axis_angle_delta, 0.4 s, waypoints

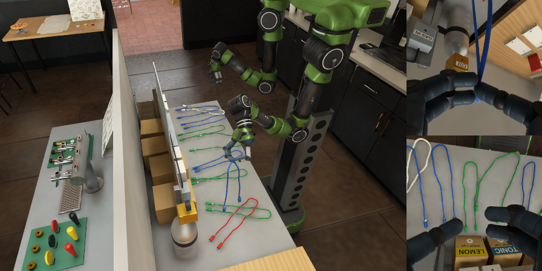R 310 -418 351, 0 18 -98, -19 97 18, 23, tips 0 -21 129, 12 20 130, -12 20 131. L 476 354 448, 51 40 -76, -57 82 5, 0, tips 0 9 128, 12 -5 131, -12 -5 131. Base. Camera 761 1021 1229, -18 -73 -66, -97 26 -2

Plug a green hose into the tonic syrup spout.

right position: 0.0 0.1 0.0; rotation: -0.93 0.36 0.01 0.1; gripper: 2.3; thumb: 0.0 0.0 0.0; index: 0.0 0.0 0.0; middle: 0.0 0.0 0.0
left position: 1.6 3.1 0.2; rotation: -0.41 -0.65 0.63 11.5; thumb: 0.0 -0.7 -0.5; index: 0.0 0.5 -0.3; middle: 0.0 0.7 -0.4
base: 0.0 0.0 0.0
